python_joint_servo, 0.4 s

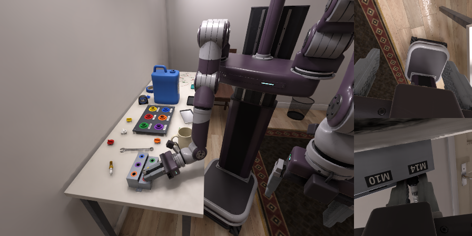R joints -18 87 61 13 58 -65 164, 555 -206 55, 80 -55 -25, 57 82 0, 17. L joints 4 49 2 94 0 35 -4, 510 222 249, 0 0 -100, 0 -100 0, 94. Torso joints 839. Base. Camera 796 121 589, -67 -49 -56, -58 82 -2
right.servo_j([-0.321, 1.513, 1.072, 0.232, 1.021, -1.134, 2.857])
right.gripper.move(0.017)
left.servo_j([0.073, 0.861, 0.041, 1.634, 0.000, 0.606, -0.073])
left.gripper.move(0.094)
torso.move(0.839)
base.move(0.000, 0.000, 0.000)

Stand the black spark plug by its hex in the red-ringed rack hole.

right.servo_j([-0.322, 1.517, 1.069, 0.231, 1.022, -1.133, 2.855])
right.gripper.move(0.030)
left.servo_j([0.073, 0.862, 0.041, 1.633, 0.000, 0.607, -0.073])
base.move(0.000, 0.000, 0.001)
